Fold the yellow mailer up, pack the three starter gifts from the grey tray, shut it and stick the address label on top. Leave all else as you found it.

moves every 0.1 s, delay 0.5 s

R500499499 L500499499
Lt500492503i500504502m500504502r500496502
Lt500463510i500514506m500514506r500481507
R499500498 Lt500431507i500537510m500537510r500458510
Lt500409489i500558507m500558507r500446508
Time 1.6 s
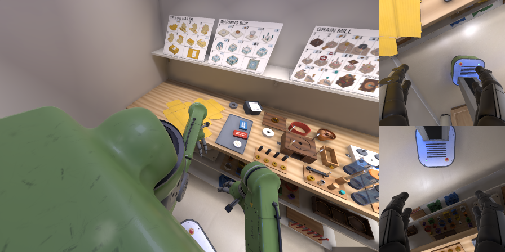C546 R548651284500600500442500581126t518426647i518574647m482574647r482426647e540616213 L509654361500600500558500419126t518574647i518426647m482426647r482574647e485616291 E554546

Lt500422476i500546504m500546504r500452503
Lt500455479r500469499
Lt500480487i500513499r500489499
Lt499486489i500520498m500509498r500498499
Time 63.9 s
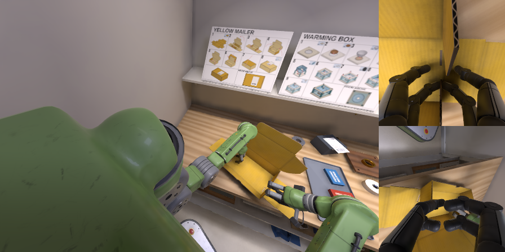C546 R589658296462580546421446530000t501500647i518511608m482511608r482489608e559627218 L572681357500600500436500577046t518532647i518470647m482492644r482506643e514626308 E554546

R520505519t499496501
R515509515
R510511510t499495502 L499509500
Rt500494502 L501504498
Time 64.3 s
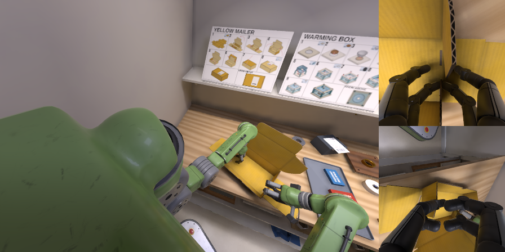C546 R593663301461580546422445529000t501503646i518511608m482511608r482489608e561628220 L573681357500600500436500577046t518532647i518470647m482492644r482506643e514626307 E554546

R501506501t500492503 L502500496
R499504499 L502499497t501499499i500497499m500510498r500494499
Rt500491504 Li500494499m500511498r500492499
Rt500491504 Lr500489498
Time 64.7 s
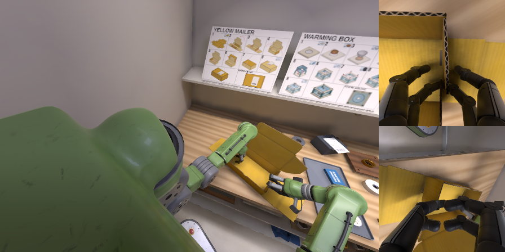C546 R600665308461580545422445529000t500504645i518511608m482511608r482489608e569626227 L573681357500600500436500577046t518532647i518470647m482492644r482506643e514626307 E554546

Rt500490504 Li500499500m500513495r500487496
Rt500490504 Li500502500m500516492r500484493
Rt500490504 Lr500484491
Rt500490504
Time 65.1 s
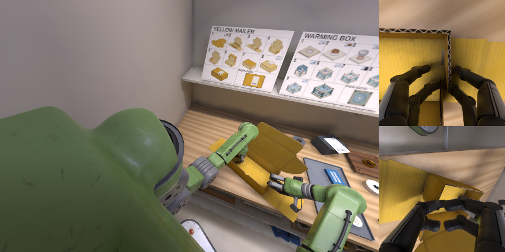C546 R601666308462580546421446530000t500503645i518511608m482511608r482489608e569625227 L573681355500600500436500577046t518531647i518469647m482493645r482507645e513625306 E554546

Rt500490504
Rt500490504 Lt500491500i500509500m500507495r500495496
Lt500482500i500512500m500509495r500492495
Rt501491504 Lt500481500i500512500m500511494r500490494
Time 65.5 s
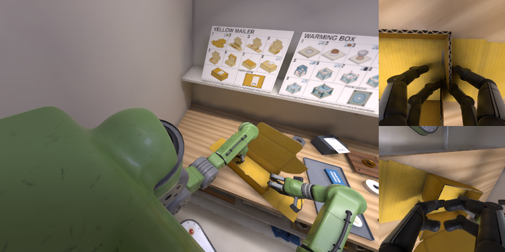C546 R601665308462580546421446530000t500501646i518511608m482511608r482489608e569625227 L573681355500600500436500576047t519531646i518468646m482493646r482506646e513626306 E554546

Lt500481497i500512499m500515492r500486492
Lt500487497i500513498m500516491r500484491
Li500513498m500516491r500484492
Li500512497
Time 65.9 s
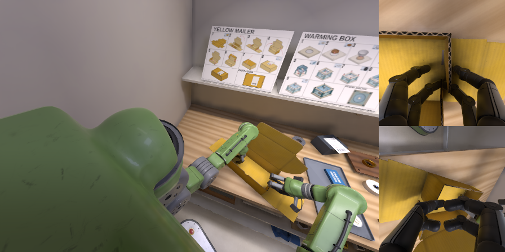C546 R601665308462580546421446530000t500500646i518511608m482511608r482489608e569625227 L573681355500600500436500576038t519526646i518472646m482493645r482507645e513626306 E554546

Lt499497499i500513496r500485493
Rt502493504
Lm500506498r500493498
Lt500493497m500509497r500489497
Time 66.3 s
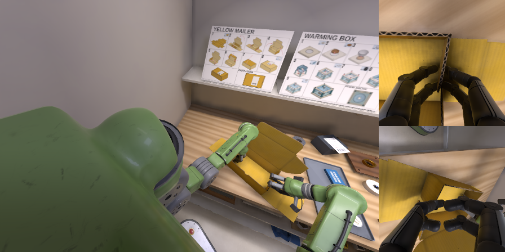C546 R601665308462580546421446530000t500499647i518511608m482511608r482489608e569625227 L573681355500600500436500576001t519505644i518487646m482493644r482507644e513626306 E554546

Lt501490495m500512496
Lt501487494r500488497
Rt503493503 Lt501486493m500514494r500486495
Lt500485492m500516492r500484492
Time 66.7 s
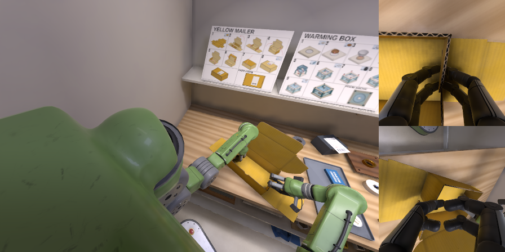C546 R601665308462580546421446530000t499499647i518511608m482511608r482489608e569625227 L573681355500600500436500576000t518506645i518491646m482494644r482507644e513626306 E554546

Rt503493503
hold
Lt499500500i500507497m500505498r500495498
L500502498501500498500t500488493i500525487m500522488r500478488
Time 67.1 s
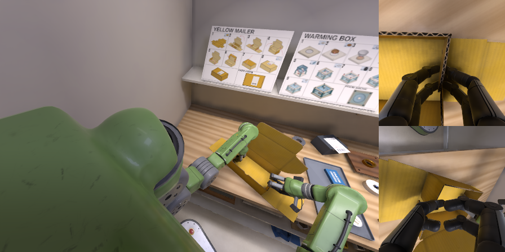C546 R601665308462580546421446529000t499500647i518511608m482511608r482489608e569625227 L573681355500600500436500576000t519504645i518490646m482493645r482507646e513626306 E554546

L499504498503500496500t500477485i500539474m500536475r500464475
L499506498504500496500t500472480i500541470m500540469r500460469
R497504498t502494503 L498507499504500496500i500540472m500540470
R496500499 Lr500461470
R495495501t502495502
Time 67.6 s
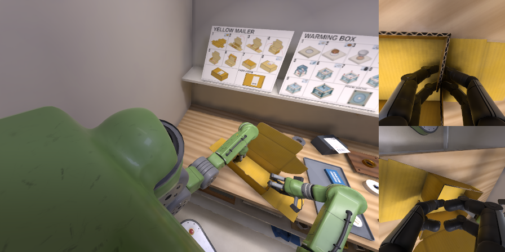C546 R601665308462580546421446529000t500500647i518511608m482511608r482489608e569625227 L573681355500600500436500577000t519503645i518489646m482493645r482507645e513626306 E554546

R495490503 Lt501474482
R496487503t500500499
R502483499499502501500t498505498
R509482493498504502500t498506498
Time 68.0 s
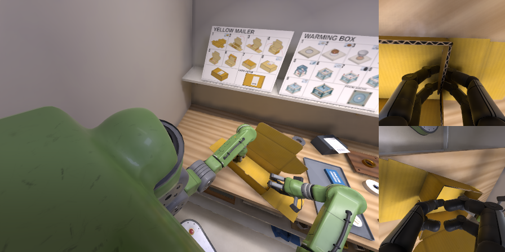C546 R601665308462580546421446529000t500499648i518511608m482511608r482489608e569625227 L573681355506600505436500577000t518503644i518491645m482493645r482506645e510629303 E554546

R522485482495508503500
R533490472493512505500
R539491468492513506500
R540492467491514506500
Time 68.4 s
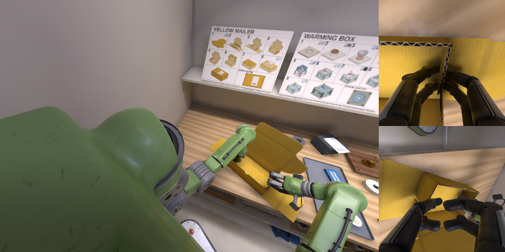C546 R599662309462580546421446530001t502494649i518511608m482511608r482489608e569624228 L573681355507600505436500577000t519503644i518491645m482494645r482506645e510629303 E554546

R540492467490514505500e521485495
R537493469491513504500e521487495
R523495481495508503500
R507498493498503501500
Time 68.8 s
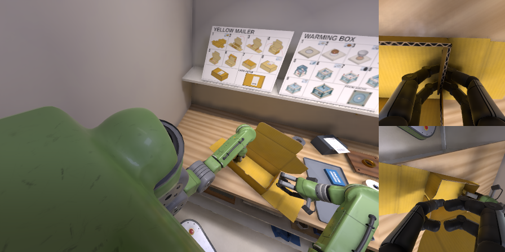C546 R608656302463582545428445542000t500500647i518511608m482511608r482489608e573620226 L573681355507600505436500577000t519503644i518491645m482494645r482506645e510629303 E554546

hold
hold
hold
hold
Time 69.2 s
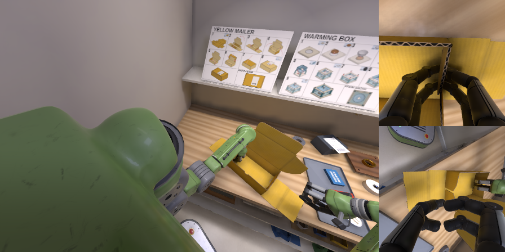C546 R625652288465584542443446562000t500500647i518511608m482511608r482489608e581614224 L573681356507600505436500577000t519503644i518491645m482494645r482506645e510629303 E554546

Lt500473481i500539473
hold
R499499501
hold
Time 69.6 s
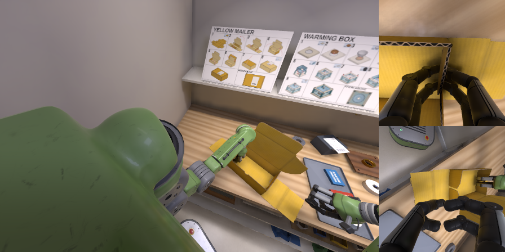C546 R627652286466584541446446565000t500500647i518511608m482511608r482489608e582613223 L573682356507600505436500577000t519503644i518491645m482494645r482506645e510629303 E554546

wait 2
Rt501496501i500501504m500501504r500499504
Rt505478506i500510521m500510521r500490521
Rt510454506i500533537m500533537r500467537
Rt515438500i500550534m500550534r500450534
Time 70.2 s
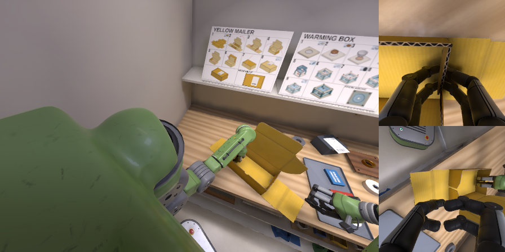C546 R627652286466584541446446565000t500500647i518511608m482511608r482489608e582613223 L573682356507600505436500577000t518503644i518491645m482494645r482506645e510629303 E554546

Rt510452495i500552517m500552517r500448517
Rt506469493
Rt504487495i500516498m500516498r500484498
hold
Lt501474481i500538474m500539470
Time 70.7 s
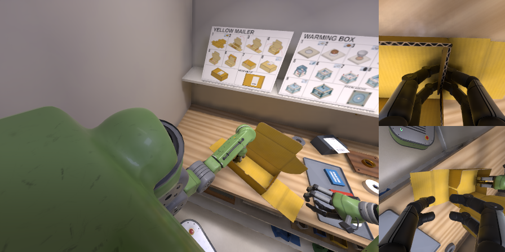C546 R627652286466584541446446565046t507468654i518530638m482530638r482470638e582613223 L573682356507600505436500577000t518503644i518491645m482494645r482506645e510629303 E554546

R501502500t501505500i500494500m500494500r500506500 L499504499
R502505500t500511500i500488500m500488500r500512500 L499501499
R504507500t500513500i500488500m500489500r500511500 L499499500498500498500
R504507499t500510500i500489500m500490500r500510500 L498499501495500495500
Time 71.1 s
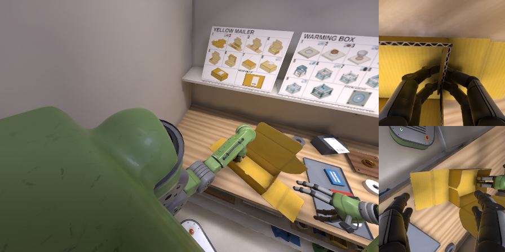C546 R627652286466584541446446565126t517427647i518573647m482573647r482427647e582613223 L573682356507600505436500577000t518503644i518491645m482494645r482506645e510629303 E554546

R504507498t500506500i500489500m500489500r500511500 L497499501493500493500t500473480
R503506499t500504500i500489500m500489500r500511500 L497500501492500492500
R503506499t500505500i500496500m500490500r500510500 L497500502492500492500
R504507499t500506500i500496500m500496500r500504500 L497500502492500492500
